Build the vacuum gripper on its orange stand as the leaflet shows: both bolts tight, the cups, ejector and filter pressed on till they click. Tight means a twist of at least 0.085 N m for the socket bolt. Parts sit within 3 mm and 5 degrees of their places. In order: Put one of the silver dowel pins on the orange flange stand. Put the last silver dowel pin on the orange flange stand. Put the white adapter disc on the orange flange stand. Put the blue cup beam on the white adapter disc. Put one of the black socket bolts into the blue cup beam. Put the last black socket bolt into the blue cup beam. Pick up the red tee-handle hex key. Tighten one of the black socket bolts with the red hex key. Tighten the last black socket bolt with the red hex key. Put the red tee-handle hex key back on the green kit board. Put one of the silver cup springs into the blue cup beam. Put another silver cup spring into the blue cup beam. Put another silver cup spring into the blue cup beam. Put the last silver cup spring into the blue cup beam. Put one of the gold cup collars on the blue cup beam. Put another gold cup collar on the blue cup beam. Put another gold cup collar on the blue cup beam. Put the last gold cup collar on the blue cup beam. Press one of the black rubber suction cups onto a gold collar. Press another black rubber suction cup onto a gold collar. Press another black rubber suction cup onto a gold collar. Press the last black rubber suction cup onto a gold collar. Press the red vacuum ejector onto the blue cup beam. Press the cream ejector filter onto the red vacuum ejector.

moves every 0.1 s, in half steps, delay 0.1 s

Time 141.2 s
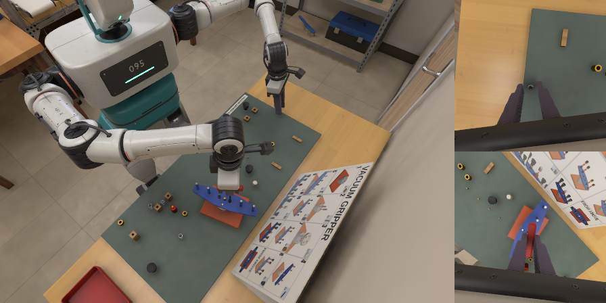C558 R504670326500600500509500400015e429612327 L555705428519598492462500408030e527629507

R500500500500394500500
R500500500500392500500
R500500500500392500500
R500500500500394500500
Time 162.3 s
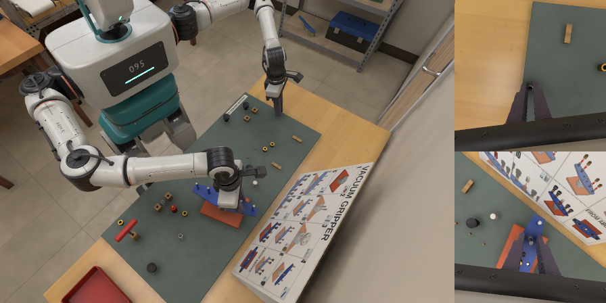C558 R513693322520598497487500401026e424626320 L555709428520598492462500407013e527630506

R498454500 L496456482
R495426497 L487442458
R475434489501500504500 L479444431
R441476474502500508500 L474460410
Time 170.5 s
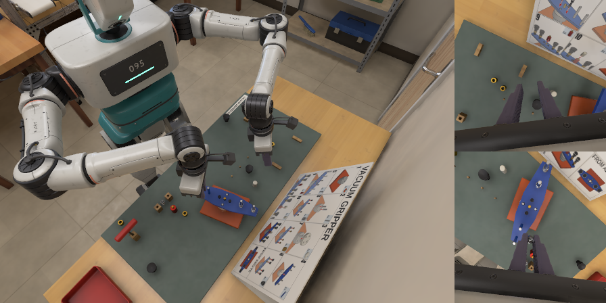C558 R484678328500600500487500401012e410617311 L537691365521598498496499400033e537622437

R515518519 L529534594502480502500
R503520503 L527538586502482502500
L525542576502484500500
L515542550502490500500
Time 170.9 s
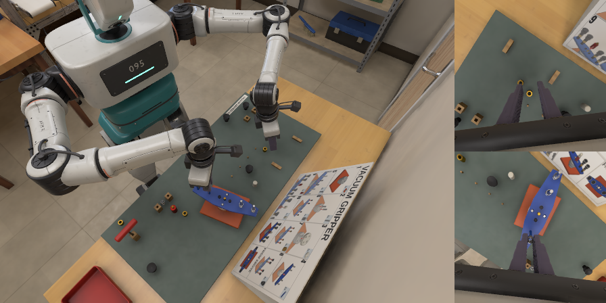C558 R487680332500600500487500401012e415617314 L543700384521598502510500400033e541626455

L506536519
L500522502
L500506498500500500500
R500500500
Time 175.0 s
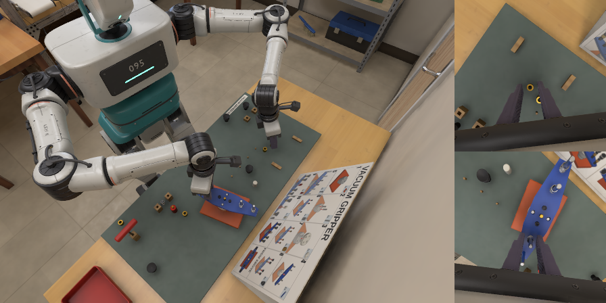C558 R487693332500600500487500401026e414623313 L545706389521598503513500401033e541629461

R498440498500498500500
R491422498500494500500
R475436499500482500500
R459470499500470500500
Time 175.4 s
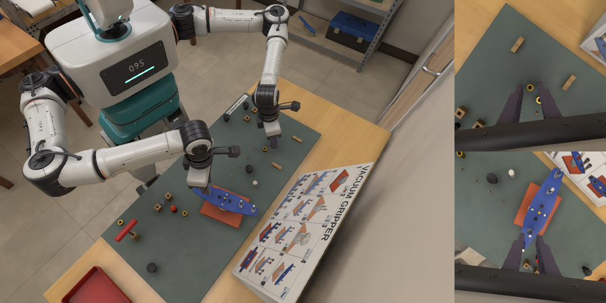C558 R485679332500600500491500400026e413617313 L545706389521598503513500401033e541629461

R450498497500464502500
R450510497500462502496
R450514497500464502500
R450516497500464500500
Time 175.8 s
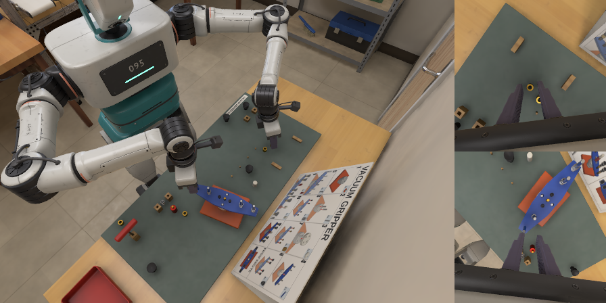C558 R475679332500600500518500402025e405616309 L545706389521598503513500401033e541629461

R450516497500464500500
R452514496500464502500
R452514496500464502500
R450514497500464502500
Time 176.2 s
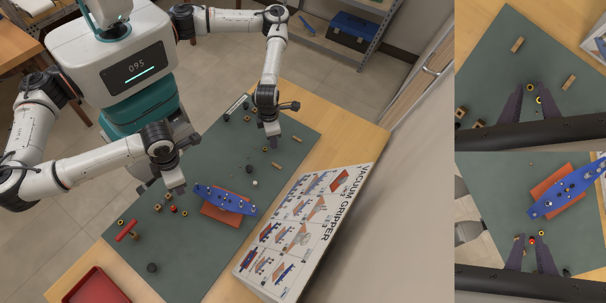C558 R464682331500600500544499410022e395619305 L545706389521598503513500401033e541629461

R450514497500464502500
R452516498500464502500
R452522498500464500500
R452532496500464500500
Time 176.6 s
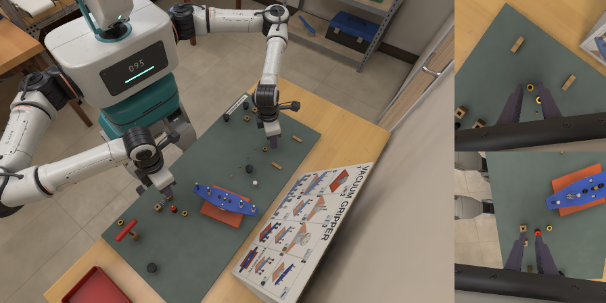C558 R453685330500600499567499426022e385621303 L545706389521598503513500401033e541629461

R463556498502474502500
R477578499500484502500e481526498
R489570498500492502500e491524498
R498546498
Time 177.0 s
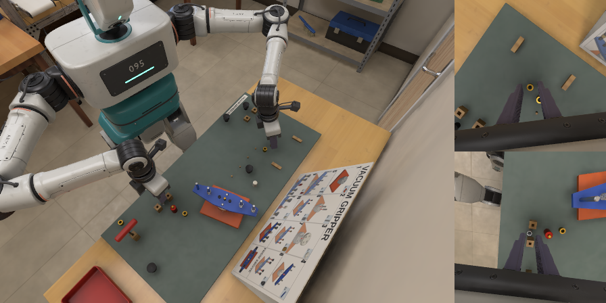C558 R446699330500600500579500439022e377627302 L545706389521598503513500401033e541629461

R500524500
hold
hold
hold
hold
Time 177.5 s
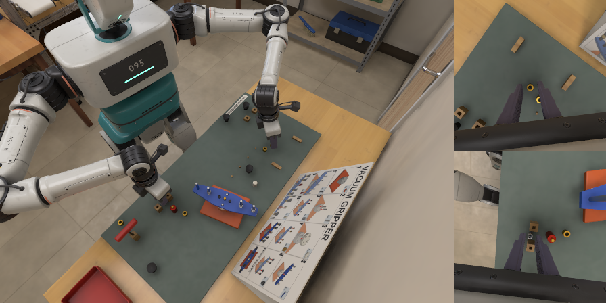C558 R446703330500600500579500439022e377630302 L545706389521598503513500401033e541629461

R500500500
R500504500
R500508500
R500508500
R500508502
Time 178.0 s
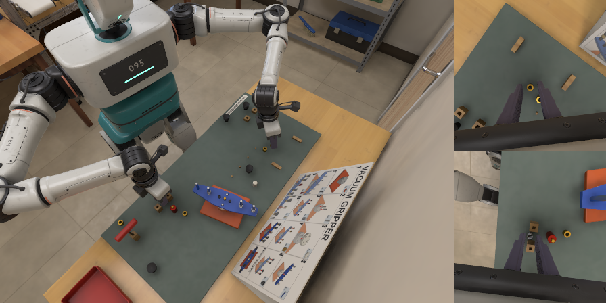C558 R446704330500600500579500439022e377630302 L545706389521598503513500401033e541629460

R500510502
R500512500
R500510500
R500510500
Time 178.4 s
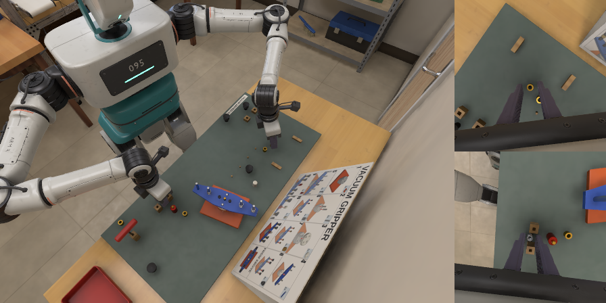C558 R446706330500600500579500439022e377631302 L545706389521598503513500401033e541629460

R500510500
R498510500
R498510500
R500510500
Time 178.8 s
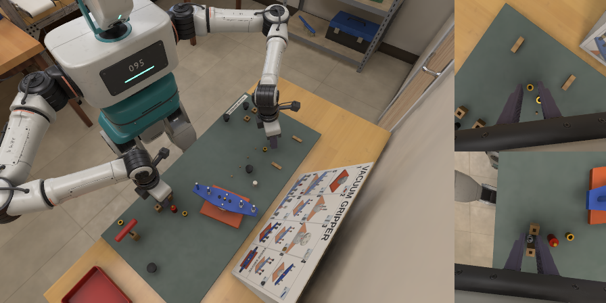C558 R446708330500600500579500439022e377632302 L545706389521598503513500401033e541629460

R500508500
R500508500
hold
hold
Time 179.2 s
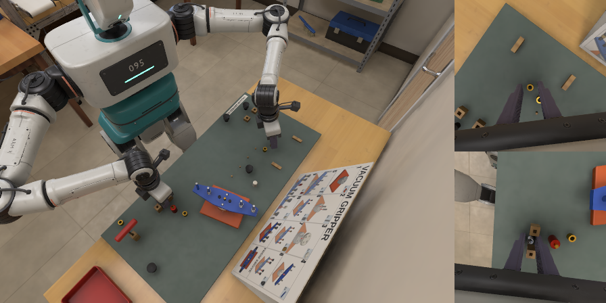C558 R446710330499600500579501439022e377633302 L545706389521598503513500401033e541629460

hold
R502500500500500498478
hold
hold
hold
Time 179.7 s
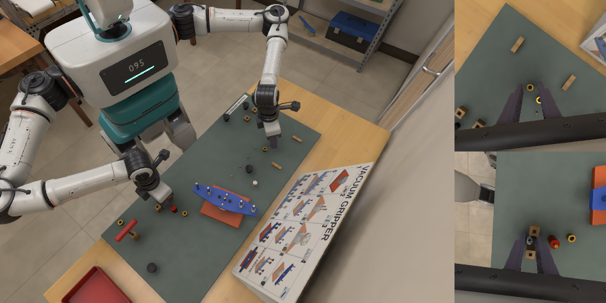C558 R446710330500600500579500439022e377633302 L545706389521598503513500401033e541629460

hold
hold
R498494500
R498480500
R502458500
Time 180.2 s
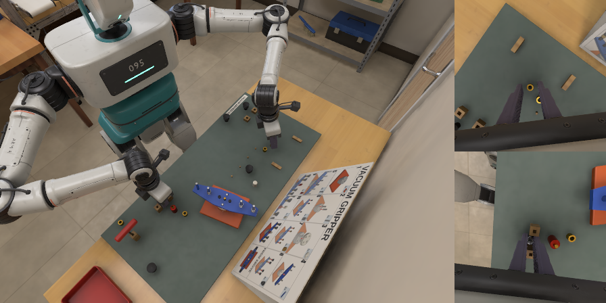C558 R446710330500600500579500439012e377633302 L545706389521598503513500401033e541629461

R506432501500502502500
R517420502500508502500
R541424507500520500500
R560436513500528500500e561464507
